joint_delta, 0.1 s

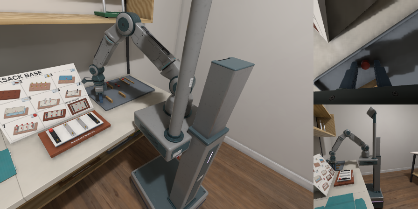R joints -30 47 3 98 -3 34 -36, 514 285 23, 0 1 -100, 94 -34 0, 31. Torso joints 553. Base. Camera -375 513 593, 64 -53 -56, -59 -80 8

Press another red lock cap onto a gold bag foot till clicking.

R500502500500500497500500 B500500500
